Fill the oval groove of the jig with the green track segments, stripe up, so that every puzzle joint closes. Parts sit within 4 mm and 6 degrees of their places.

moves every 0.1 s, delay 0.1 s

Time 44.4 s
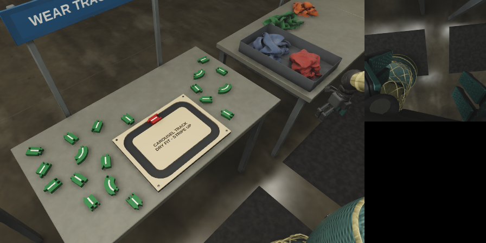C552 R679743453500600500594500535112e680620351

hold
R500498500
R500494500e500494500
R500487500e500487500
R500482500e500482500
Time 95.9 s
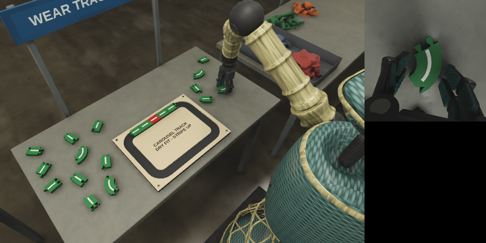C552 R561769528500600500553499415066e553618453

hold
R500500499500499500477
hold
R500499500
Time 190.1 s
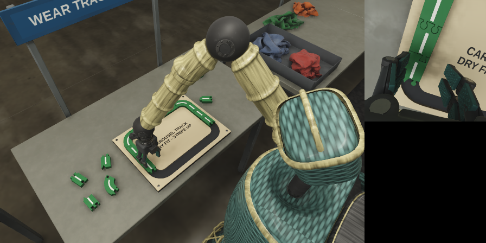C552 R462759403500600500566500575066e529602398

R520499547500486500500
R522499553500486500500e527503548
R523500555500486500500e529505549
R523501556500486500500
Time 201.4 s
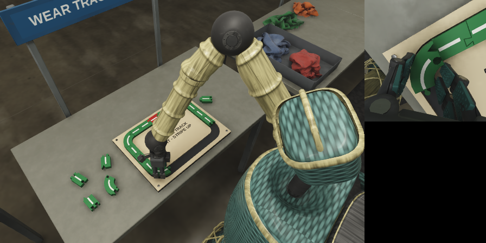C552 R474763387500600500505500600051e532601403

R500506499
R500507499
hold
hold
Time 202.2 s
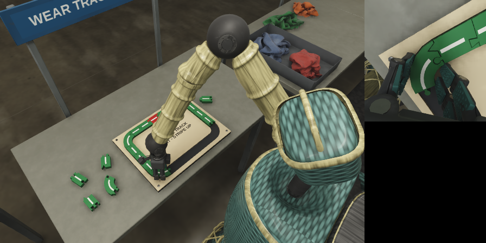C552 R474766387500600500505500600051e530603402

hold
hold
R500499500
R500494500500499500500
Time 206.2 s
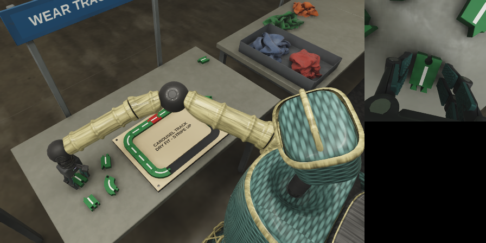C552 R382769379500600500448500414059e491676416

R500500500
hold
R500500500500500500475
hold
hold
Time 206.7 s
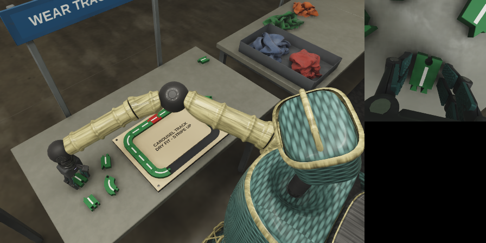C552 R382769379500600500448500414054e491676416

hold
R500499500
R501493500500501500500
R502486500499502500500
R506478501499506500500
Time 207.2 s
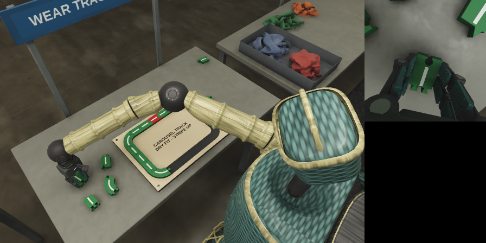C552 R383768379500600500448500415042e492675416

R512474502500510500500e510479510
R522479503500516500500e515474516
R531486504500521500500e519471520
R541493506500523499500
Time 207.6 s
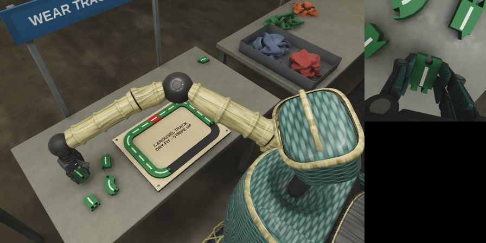C552 R388759380499600500435499424042e496666421

R549498506499524499500
R555499507499525499500
R558499508500525499500e532465522
R559500508500525499500
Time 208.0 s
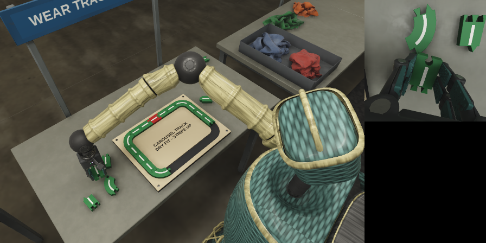C552 R408757383499600500412499452042e508650431

R559501508499525499500
R559500508499525499500
R559500508500525498500e532467508
R559500508500525498500
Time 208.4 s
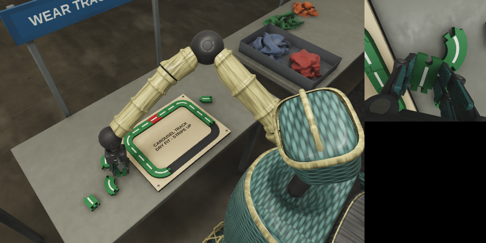C552 R434757387498600500401498488042e522634438

R559500508500525499500
R559500508500525499500
R559500507500525499500e531469496
R555500507500525499500e528471493
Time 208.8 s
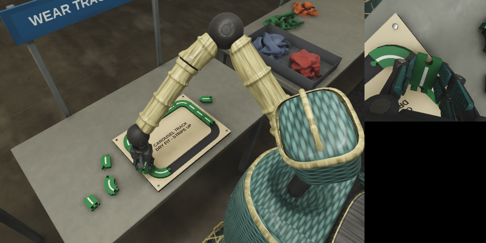C552 R460757390499600500404499526042e536619438

R549501507500525499500
R540502506500524499500
R531503504500522499500
R521504502500516499500
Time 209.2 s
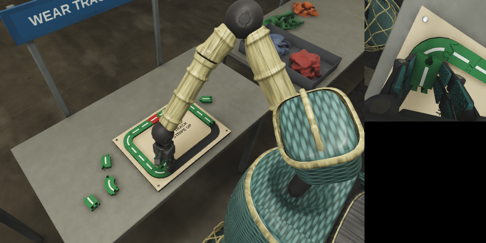C552 R481758393499600500420499560042e547607433

R512505502500511499500
R506505501
R501503500
R500501500500500500500
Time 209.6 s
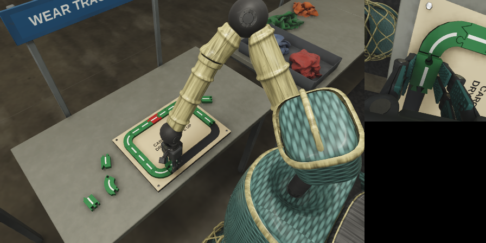C552 R488760394500600500432500573042e547603428

hold
hold
hold
R500501500
R500502500500501500500
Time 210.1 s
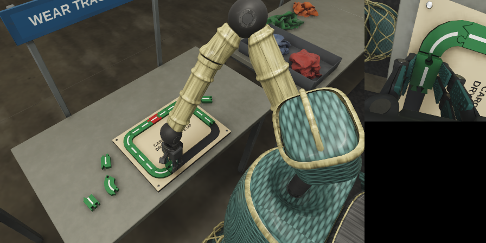C552 R488760394500600500432500574042e547603428

R500502500
R500502500
R500505500
R500508500
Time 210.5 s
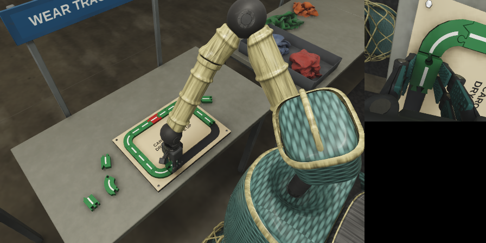C552 R488761395500600500433500574042e546604427

R500509500
R500508500
R500505500
R500503500
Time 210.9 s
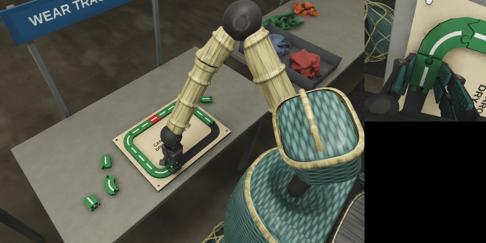C552 R488765395500600500433500574042e543605426

hold
hold
hold
R500500500500500500514
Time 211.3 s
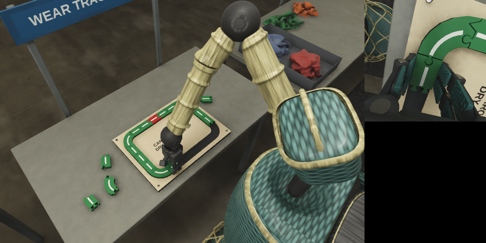C552 R488766395500600500433500574042e542605426

hold
hold
hold
R499497499
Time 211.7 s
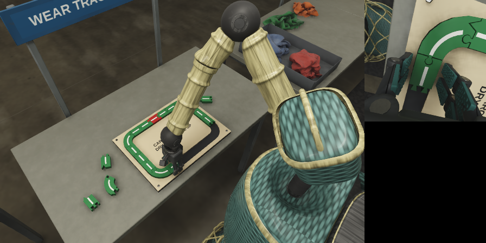C552 R488766395500600500433500574057e542605426

R499492499500499500500
R497487498500497500500e511499509
R493484497500493500500
R486487494500487500500
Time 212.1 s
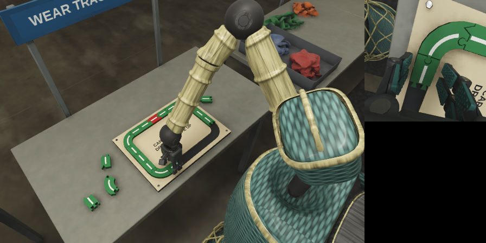C552 R487762394500600500430500572057e545605428

R477492489500481500500
R467497484500478500500
R458499480500476500500
R452500477500475500500e469528505
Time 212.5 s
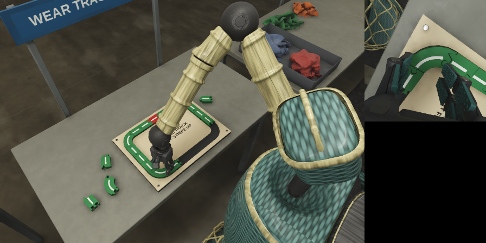C552 R475758389500600500412500548057e543609432

R448500474500475500500e466531502
R446501474500475501500e465531497
R445501474500475501500e465531494
R445500474500475501500e465532491
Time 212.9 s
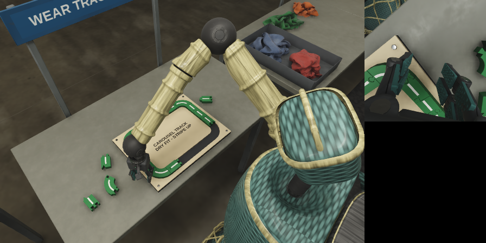C552 R452758377501600500401501512057e528622433

R445500474500475501500e466533488
R445501474500475501500e466533485
R445500474500476501500e467533482
R447500474500476501500e468533480
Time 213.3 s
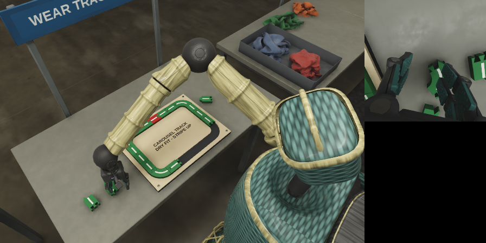C552 R428758366501600500404501473057e513637428

R451501476500475501500
R458503480500475501500
R466505484500477501500
R475506488500481502500
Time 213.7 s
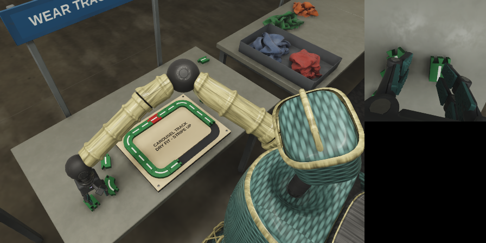C552 R408759356501600500420501440057e500652418

R485507493500487502500
R492506496500492501500
R497505499
R499503500
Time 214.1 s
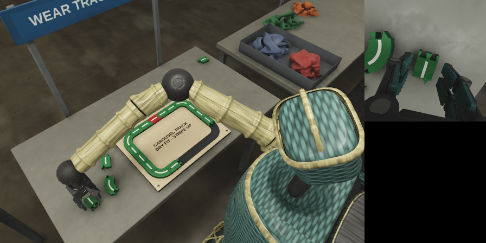C552 R402762353500600500432500427057e495659414

hold
hold
R501503500e500505503
R501508500e499507503
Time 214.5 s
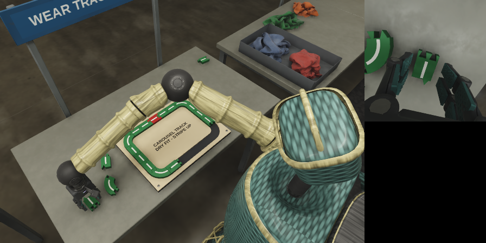C552 R402762353500600500432500427057e495659414

R500512500
R500512500
R500511499
R500508500
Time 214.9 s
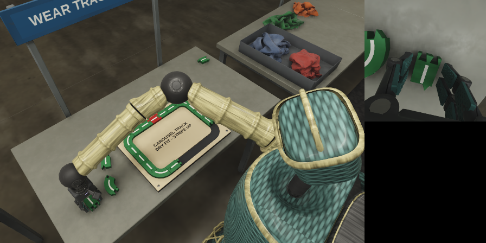C552 R402767353500600500432500427057e494662414

R500504500
hold
hold
R501500500500499500477
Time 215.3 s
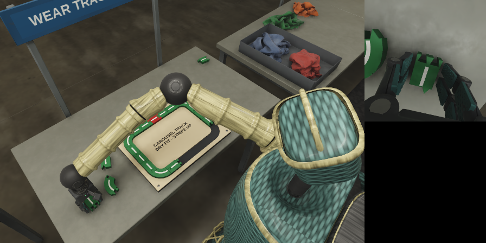C552 R402769353500600500432500427057e494663414

hold
hold
hold
R500498500
R500493500
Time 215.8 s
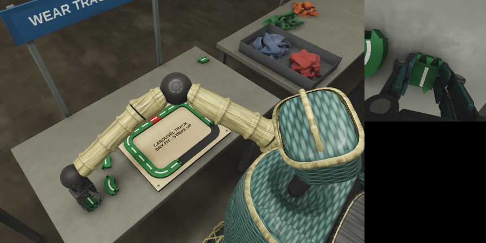C552 R402769353500600500433500426042e494663414

R501486500500501500500
R506478503500505500500
R511474506500509500500
R520478511500514500500e516477514
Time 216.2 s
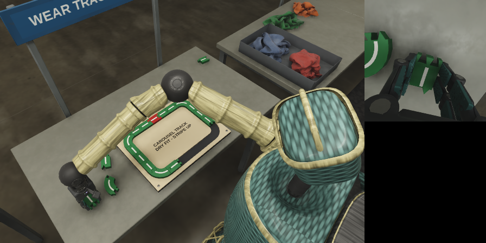C552 R403764353500600500430500428042e495659415

R529486515500519499500
R538494520499521499500
R545498524499522500500e528471524
R550499527500522499500e531470525
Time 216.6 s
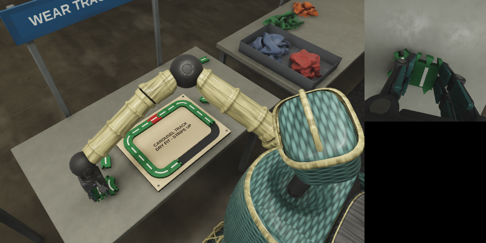C552 R417757361499600500412499453042e508644425

R553499528500522499500e533470522
R555500529500523499500e535469520
R555500529500523499500e536471518
R554500529500522499500e536472516
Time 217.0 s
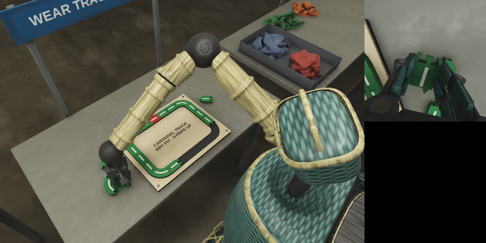C552 R438757372499600500402499481042e519633432

R554501529500522499500e537473513
R555500529500522499500e537473511
R555500529500522499500e538474509
R555500529500523499500e538475507
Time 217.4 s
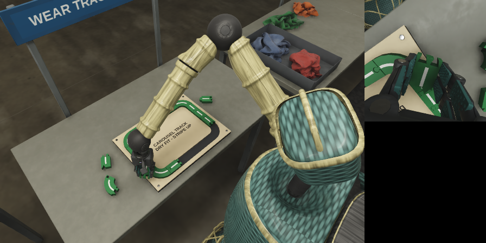C552 R464757387499600500402499519042e540617440

R554500528500523498500e538476505
R550500526500522499500e535478502
R545501524501522499500e531480499
R538502520501521499500
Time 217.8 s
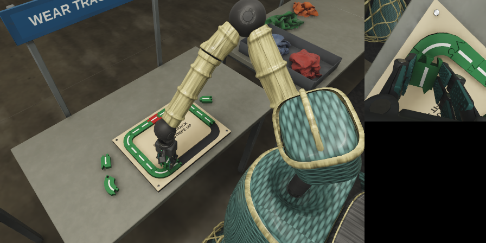C552 R484757397499600499412499548042e553610441

R529503516500519499500
R519505511500514499500
R511505506500510499500
R505504503
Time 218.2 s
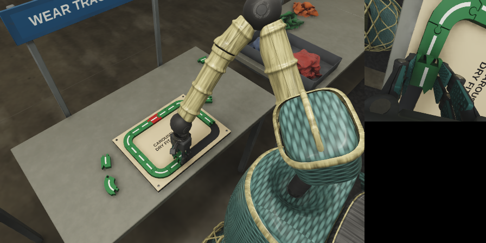C552 R498758405499600499429500570042e560604439

R501503500
R500502500501500500500
hold
hold
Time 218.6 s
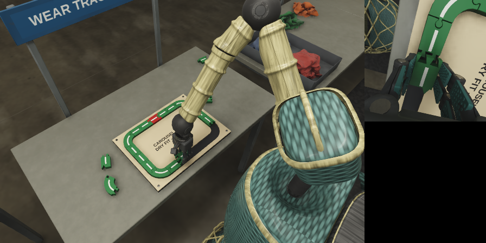C552 R499760406500600500432500573042e559603438

R500500499500501500500
R500502498
R500503498
R500504498
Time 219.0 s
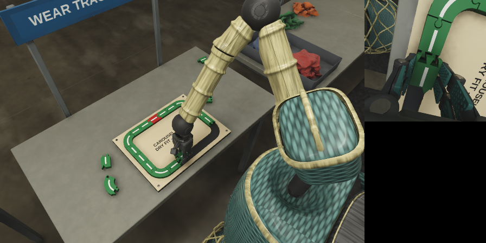C552 R499760405500600500433500574042e559603437

R500506499
R500507500
R500508500
R500507500
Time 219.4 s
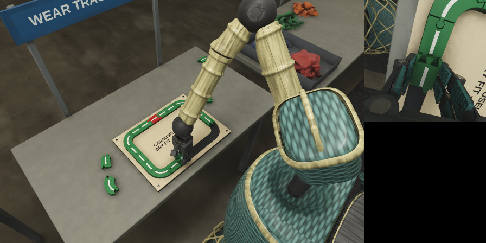C552 R499763405500600500432500574042e556604436

R500506500
R500504499
R500502499
hold
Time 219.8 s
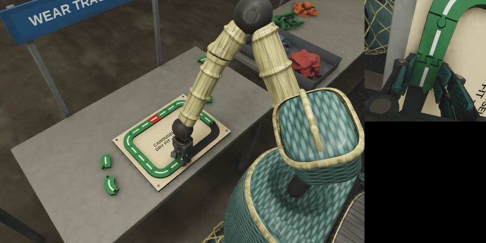C552 R499766405500600500432500574042e553605435

hold
R500500500500500500514
hold
hold
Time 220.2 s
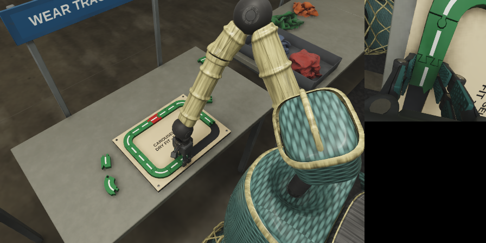C552 R499766405500600500432500574055e553605435

hold
R500499500
R499494500
R498489500
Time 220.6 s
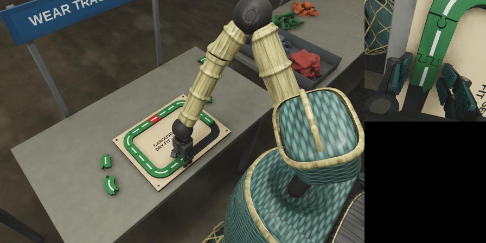C552 R499766405500600500432500574057e553605435

R495485500499497500500e515501513
R489484499499494500500e514504516
R479489500500490500500e503509513
R470495499500486500500
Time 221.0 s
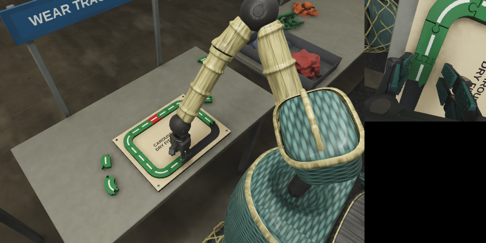C552 R495759405500600499428500569057e558605439

R460498498500484500500
R452500499500484500500
R447501499500484500500
R444500499500484501500e472528508
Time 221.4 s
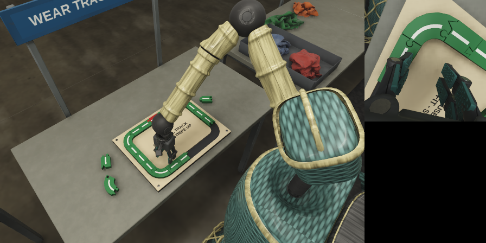C552 R477758404501600500413501550057e551613444

R443500499500484501500e471529506
R442500499500484501500e469529502
R442500499500484501500e469529499
R442500498500483501500e468530497
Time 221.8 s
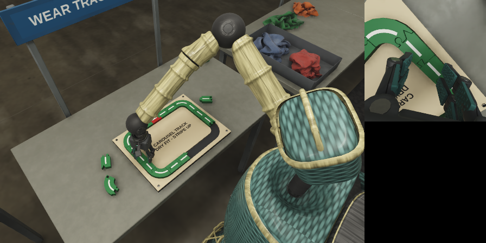C552 R451758404501600499404501527057e538626446

R442501498500483501500e468530494
R443501499500484501500e468530491
R446501499501484501500e470530491
R451501498501484502500
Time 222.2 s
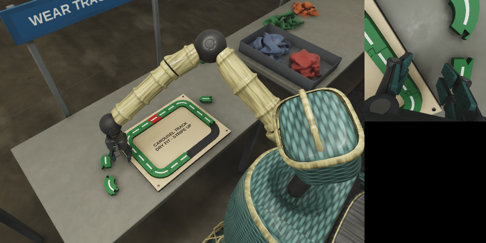C552 R426758403502600499400502502057e524640444

R460503498500484502500
R469505499500486501500
R479507500500490501500
R487507500501493501500
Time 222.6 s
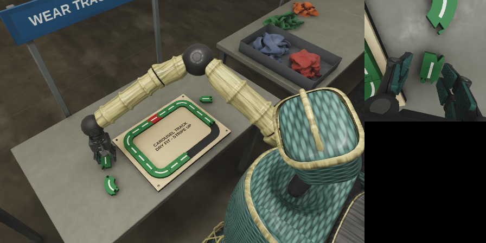C552 R410760403501600499402501480057e513651440

R494506500501496501500
R499503500
R500501500
hold
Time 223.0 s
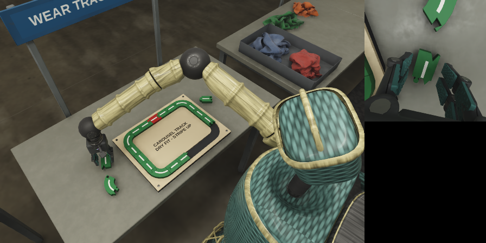C552 R408762403501600500403500475057e511655439

hold
R500504499
R500508499
R500511499
R501512499
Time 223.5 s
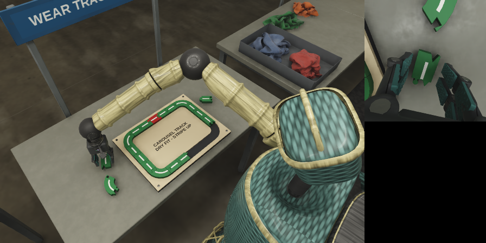C552 R408764402500600500403500475057e510655438

R501511499
R500508499
R500504499
R500501500
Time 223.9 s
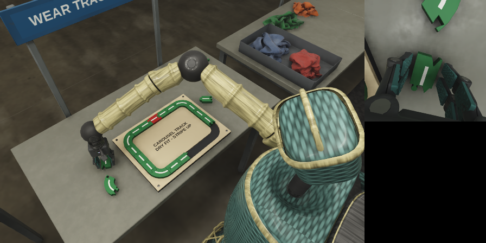C552 R408769402500600500403500475057e509658438

hold
hold
R500500500500500500477
hold
hold
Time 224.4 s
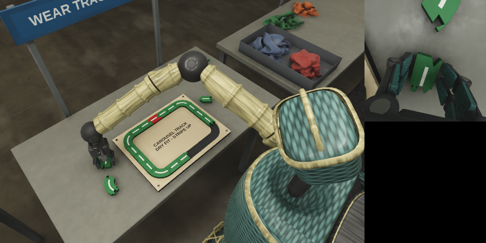C552 R408769402500600500403500475056e509658438

hold
R500499500
R501493500e503499503
R502485500500501500500
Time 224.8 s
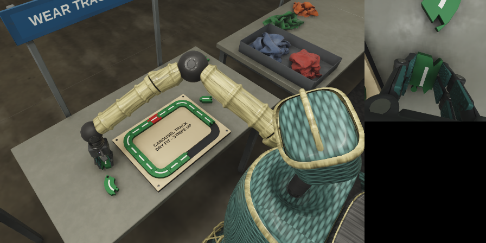C552 R408769402500600500403500475042e509658438

R507478500500503500500
R513475501500506500500
R523478503500511500500
R534486504500514500500
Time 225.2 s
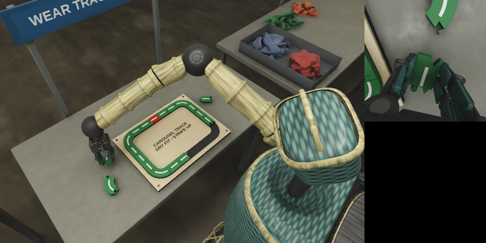C552 R412760403500600500402500482042e513651439

R545493505500515500500e529473515
R554497507499516499500
R560499508499516499500
R564500508500516499500
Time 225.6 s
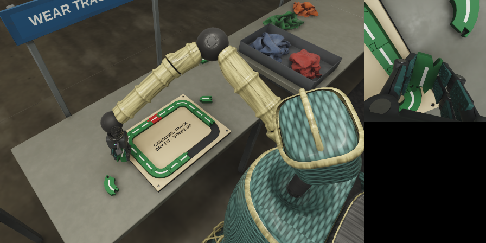C552 R433757405499600500400499506042e526639445

R565500508500516499500e540471510
R565500508500517499500e540474509
R565500508500517499500
R565499508500516499500
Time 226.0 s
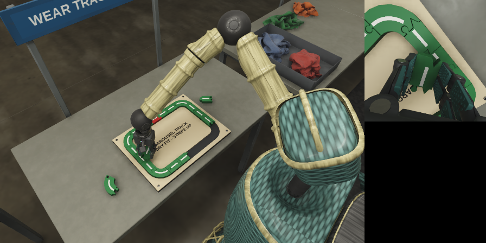C552 R461757409499600500405499530042e543625450

R564499507499516498500
R564499507499516498500e540477502
R560500508500516499500e537479499
R554501507500516499500e532480496
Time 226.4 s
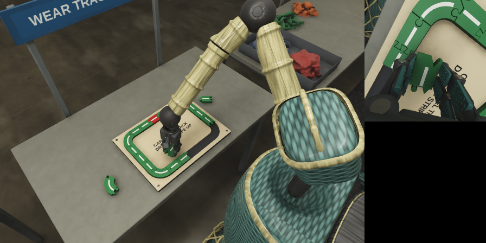C552 R489757413499600499415500553042e561613450

R544502505500516499500e524484493
R534504504501514499500e515487492
R523505503501510499500
R514505502500507499500
